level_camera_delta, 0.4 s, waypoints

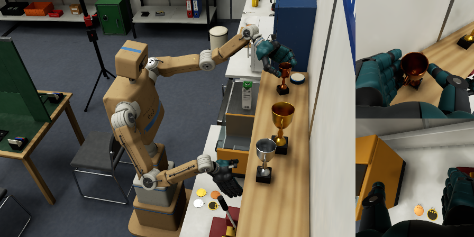R 139 1542 1196, 61 76 21, -9 33 -94, 156, tips 0 -96 181, 43 93 184, 14 93 184, -14 93 184, -43 93 184. L 424 1059 1493, 54 50 -68, -78 0 -62, 62, tips 0 45 180, 43 -42 184, 14 -42 184, -14 -42 184, -43 -42 184. Camera 1794, -8 66 74, 99 12 0

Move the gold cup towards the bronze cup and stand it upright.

R500500500500500500500 L501501501500500500506t500503500i500497500m500497500r500497500l500497500
